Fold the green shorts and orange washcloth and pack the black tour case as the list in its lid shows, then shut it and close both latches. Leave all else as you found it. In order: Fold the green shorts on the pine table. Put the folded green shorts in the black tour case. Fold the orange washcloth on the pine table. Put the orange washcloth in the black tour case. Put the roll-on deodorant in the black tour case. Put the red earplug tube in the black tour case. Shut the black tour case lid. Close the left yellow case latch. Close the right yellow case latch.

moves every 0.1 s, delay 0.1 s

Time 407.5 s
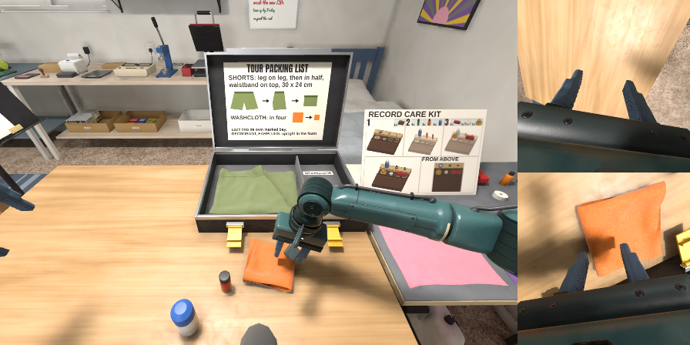C538 R519632329484599503403483519047e596569297 L405572305500594533501533406060e367538225 E500538

hold
hold
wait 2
L501501500
hold
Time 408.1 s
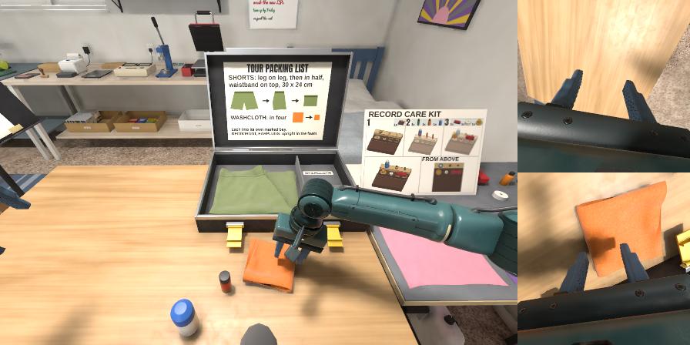C538 R519632329484599504403483519047e596569297 L405571305500594534501534406060e367538225 E500538

hold
hold
R500502500
R500504500
R500507500
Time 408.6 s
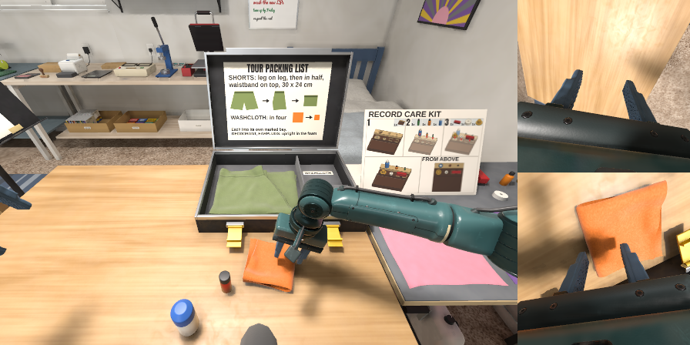C538 R520633329484599504403483519047e596569297 L405572305500594534501534406060e367538225 E500538

R499508500500500501500
R499509500
R500509501
R500509501
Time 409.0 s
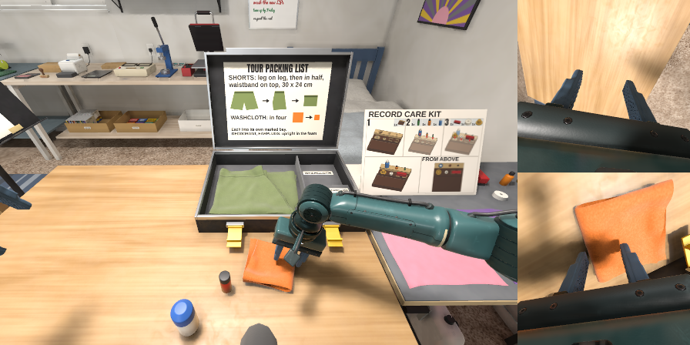C538 R519636329483598504403482519047e595570296 L405572305500594534501534406060e367538225 E500538

R499509500
R499507500
R500504500
R500502500
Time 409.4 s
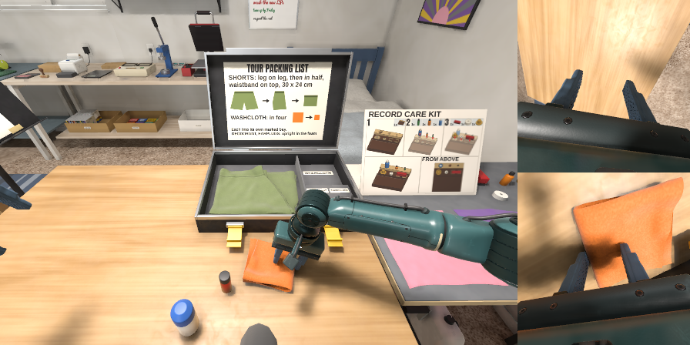C538 R519640330483598504403482519047e595572296 L405572305500594534501534406060e367538225 E500538

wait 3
R500500500
R500501500
R500503500
R500503500
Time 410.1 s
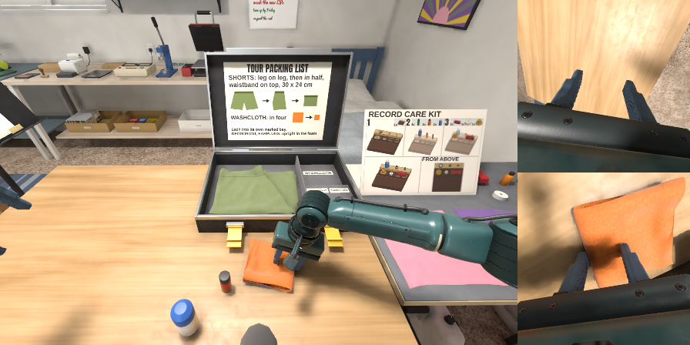C538 R519640329483598504403482519047e595572296 L405572305500594534501534406060e367538225 E500538

R499503500
R499503500
hold
R500502500
